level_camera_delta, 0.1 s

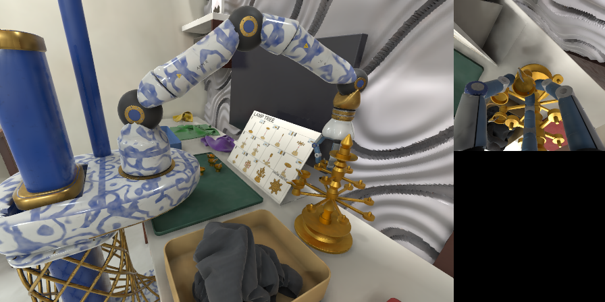R 344 281 594, -1 100 1, 59 1 -80, 29, tips 0 -35 147, 13 10 148, -13 9 147. Base. Camera 1255, 1 39 92, 100 -4 0

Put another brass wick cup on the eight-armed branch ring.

R505503497500502499485t500519494i487488492m512489492 B500500500
